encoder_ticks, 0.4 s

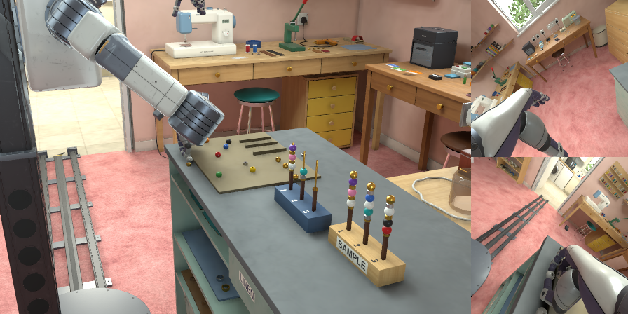R joints 48 35 -87 110 58 -46 -13, 366 6 -5, 0 0 -100, 6 100 0, 4, tips 18 32 106, 19 60 107, 6 44 69, -10 40 61, -21 39 55. L joints 80 74 -51 117 69 -96 52, 500 375 385, 0 0 -100, -96 -29 0, 96, tips 15 12 123, 21 -106 124, 4 -106 125, -13 -107 122, -28 -104 102. Torso joints 760. Base. Camera -22 -1452 591, 33 87 -37, 93 -36 0
2595,2444,1058,3296,2709,1527,1897,4,18,32,106,19,60,107,6,44,69,-10,40,61,-21,39,55,2953,2885,1464,3380,2832,955,2644,96,15,12,123,21,-106,124,4,-106,125,-13,-107,122,-28,-104,102,760,0,0,2048

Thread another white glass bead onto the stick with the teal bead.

2597,2445,1059,3301,2709,1523,1901,0,18,35,105,19,56,106,6,44,65,-10,41,59,-21,41,52,2953,2885,1464,3379,2832,955,2644,96,15,12,123,21,-106,124,4,-106,125,-13,-107,122,-28,-104,102,760,0,0,2048
